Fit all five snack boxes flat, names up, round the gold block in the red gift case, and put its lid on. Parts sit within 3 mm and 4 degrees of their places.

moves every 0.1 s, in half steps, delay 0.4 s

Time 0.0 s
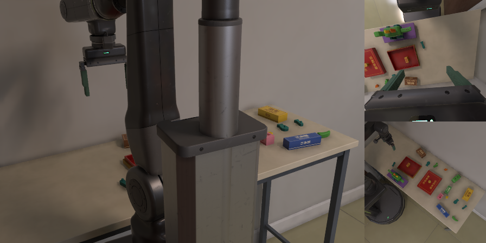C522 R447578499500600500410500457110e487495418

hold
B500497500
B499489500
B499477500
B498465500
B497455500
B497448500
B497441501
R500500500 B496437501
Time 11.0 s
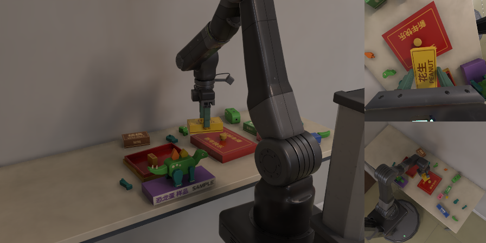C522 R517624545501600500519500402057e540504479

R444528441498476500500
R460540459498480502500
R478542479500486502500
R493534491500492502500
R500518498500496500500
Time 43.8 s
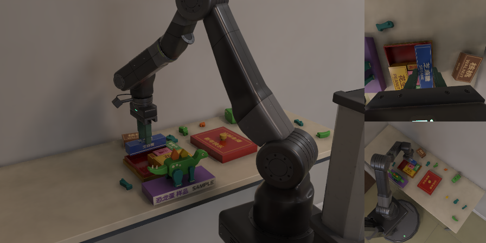C522 R467632531500600500445500584037e514513478

hold
R502500498
R502504498502500502500
R502510498
R502516498
R502526500
R502532500
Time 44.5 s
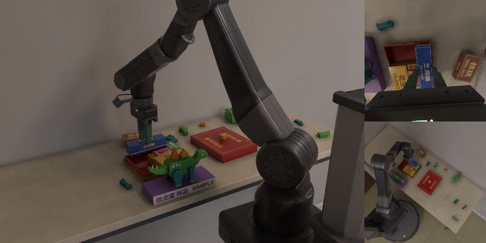C522 R467633531500600500445500584037e514513478

R502530498
R502524498
R504512498
hold
hold
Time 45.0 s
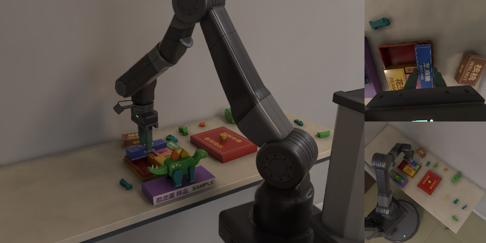C522 R467639531500600500445499584037e512516480

hold
R502498498500500500514
R502498498500500500508
hold
hold
hold
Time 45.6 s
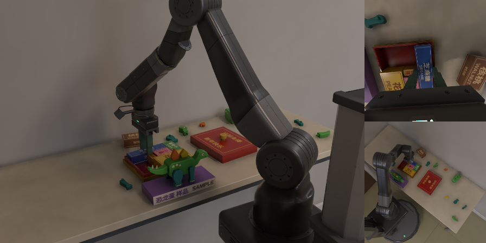C522 R468642531500600500445499584037e510517481

hold
R500488500
R500470502500502500500
R498460520500508500500
R493460547500514500500
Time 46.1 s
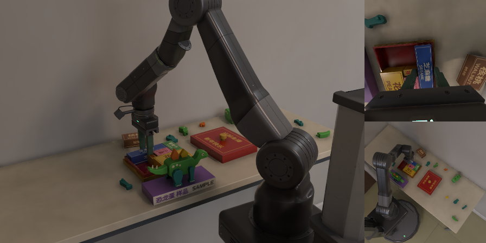C522 R468642531500600500445500584045e510517481

R486472573500516500540
R480486586500518500540
R480494592500518500540
R482498589500518500529
R483500579500516500500
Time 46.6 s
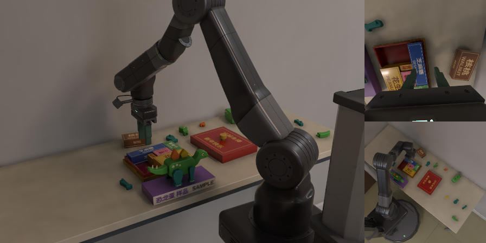C522 R466634538500600500451500587045e512516482

R487502565500514500500
R491508547502510500500
R495514530502508502500
R498514514
hold
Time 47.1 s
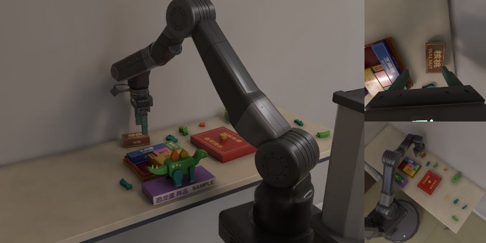C522 R460634561500600499466501594085e507526495

hold
hold
R500516498
R500530498
R500534498
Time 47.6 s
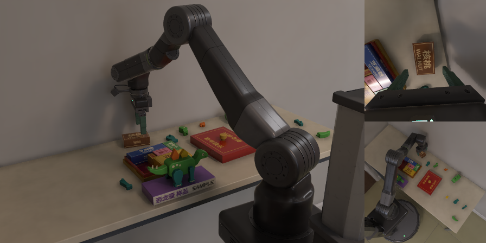C522 R459637566500600500470500596089e505531500

R502526498500502500500
R502514498
R502504498
hold
R502498498500500500463
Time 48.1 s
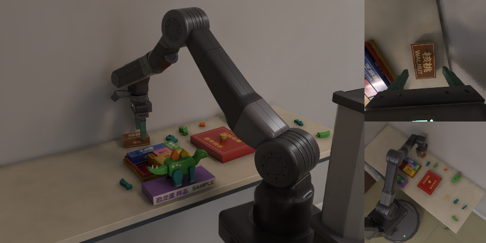C522 R459642566500600500471500596089e504534501

hold
hold
hold
hold
hold
R502488500
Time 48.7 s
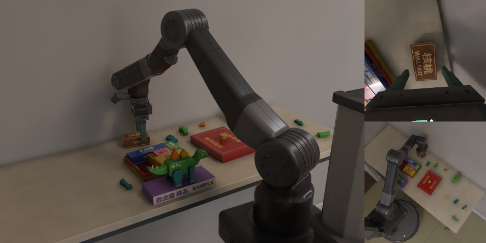C522 R459644566500600500471500596074e503535502

R502466500500500500494
R502452496500492500500
R503452492500478500500
R504456486500468500500
R504462480500464500500
R505468470500464500500
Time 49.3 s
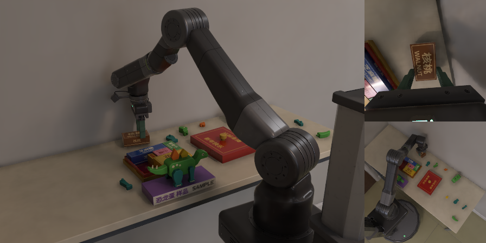C522 R459641566500600500471500596057e504533501

R506476466500464500500
R508480463500464500500
R508484461500464500500
R507486458500464500500
R507490458500464500500
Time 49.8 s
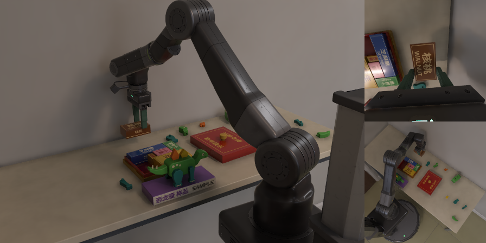C522 R459630562500600500446500584057e507527496

R509492459500464500500
R509494459498464500500
R509494459498464500500
R509496459500464502500
R509498459500464502500
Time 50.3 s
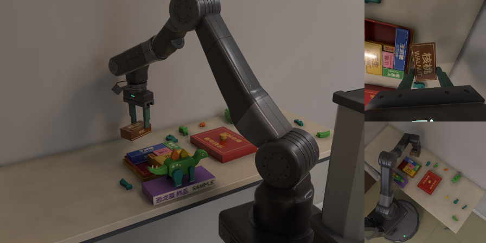C522 R461627552500600500421500561057e510521489

R507498458500464500500
R507498458500464500500
R509498459500464500500
R509496457500464500500
R509498457500464500500
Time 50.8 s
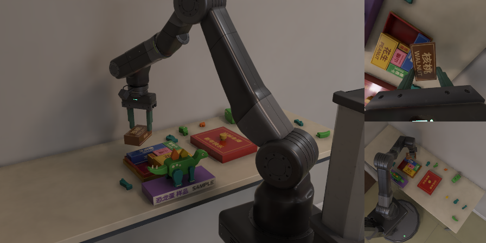C522 R463626541500600500405500531057e513516482

R507498458500464500500
R507498458500464500500
R509500459498464500500
R509502459498464500500
R508508461500464500500
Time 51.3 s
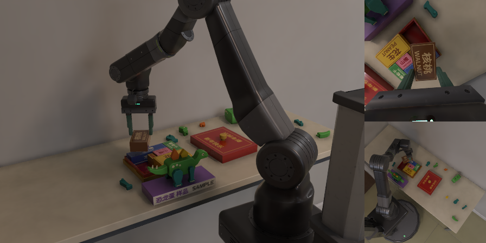C522 R464626530500600500400500497057e516512476

R506514462500464500500
R505520472500468500500
R504526486500474500500
R505522494500482500500
R502510498
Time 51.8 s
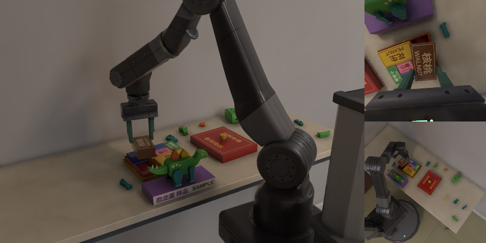C522 R465627519500600500407500464057e518509470

hold
hold
hold
R504502500
R504508500
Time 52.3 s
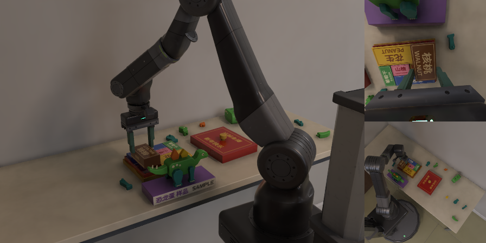C522 R466633515500600500416500446057e516510470

R502516498
R502526498
R502532498
R502530500
R502524500
R502512500
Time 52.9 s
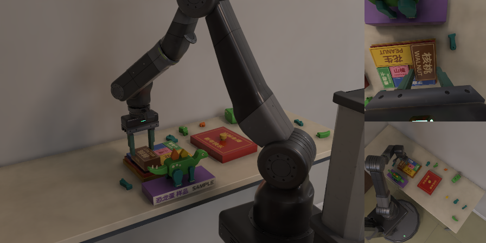C522 R466636515500600500416500446057e515511471

hold
hold
R502498498500498500514
R502498498500498500508
hold
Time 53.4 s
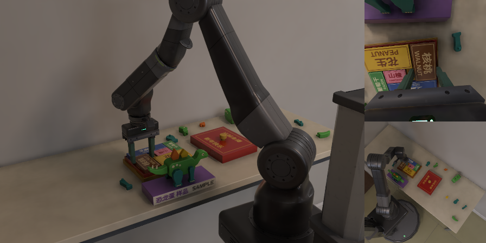C522 R466642515500600500416500446057e510514473

hold
hold
hold
R504496500
R506478501500494500500
R512458503500486500500
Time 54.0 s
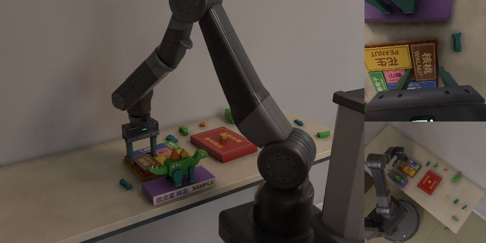C522 R466642515500600500416500445071e510514473

R530456515500476500500
R549466526500466500491
R561480533500462500500
R565492533500462500500
R565498533500462500500
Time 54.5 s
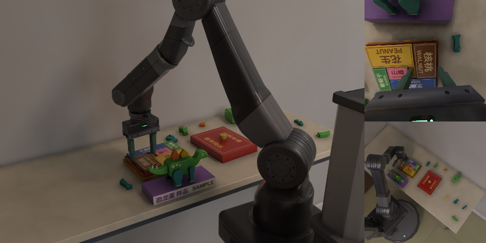C522 R467638516500600500419500441065e513512472

R565498533500462500500
R565498533500460500500
R564498535500460500500
R565500533502462498500
R563500533502462498500
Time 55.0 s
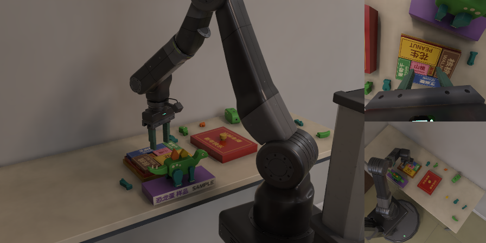C522 R482633524500600500443500418056e523508474

R563498533500462500500
R565498533500462500500
R565498533502462500500
R563500533502462500500
R562500535500462498500
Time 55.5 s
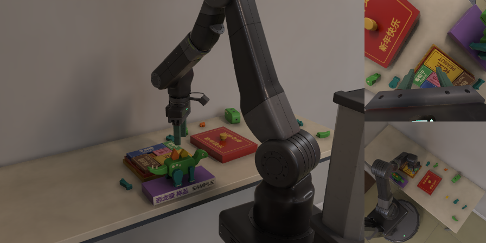C522 R499633533500600500477500403056e530506479

R562498535500462498500
R565498533500462500500
R565500531502462500500
R561500533502462498500
R557498531500464498500
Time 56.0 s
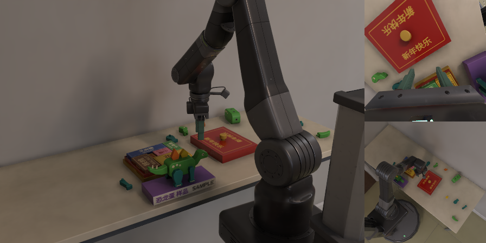C522 R516633543500600500512500401056e537506484

R546500523500470500500
R534502516502480500500
R517502508502490500500
hold
R500498498
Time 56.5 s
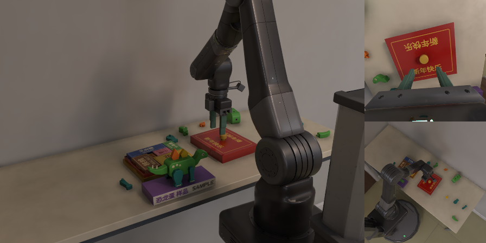C522 R532633552500600500546500411056e543507489

hold
hold
hold
R498498498
hold
R498500498
